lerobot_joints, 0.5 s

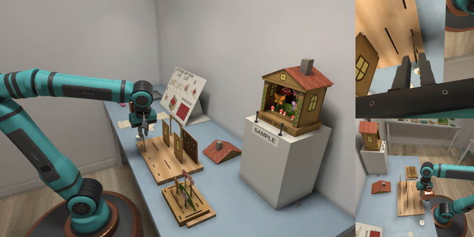R joints 25 -27 127 17 85 -111, 362 -67 100, 3 30 -95, -99 11 0, 15. Camera 65 -889 587, 46 78 -44, 85 -52 -3
{"j1.pos": 24.6, "j2.pos": -26.6, "j3.pos": 127.4, "j4.pos": 16.7, "j5.pos": 84.9, "j6.pos": -110.6, "grip.pos": 14}

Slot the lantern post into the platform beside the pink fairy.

{"j1.pos": 24.4, "j2.pos": -26.4, "j3.pos": 128.9, "j4.pos": 16.4, "j5.pos": 83.0, "j6.pos": -110.4, "grip.pos": 14}
